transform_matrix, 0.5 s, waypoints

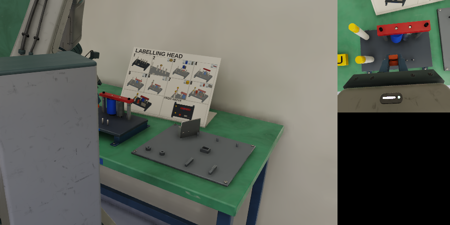R 447 -360 116, 18 -47 -87, -93 -36 0, 21. Base. Camera -563 118 497, 72 -60 -36, -62 -78 5
matrix: 0.314 -0.932 0.181 0.447 -0.807 -0.362 -0.466 -0.360 0.499 0.001 -0.866 0.116; gripper: 0.021
base: 0.000 0.000 0.000

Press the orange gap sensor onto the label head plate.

matrix: 0.314 -0.932 0.183 0.468 -0.807 -0.363 -0.465 -0.345 0.500 -0.002 -0.866 0.100; gripper: 0.000
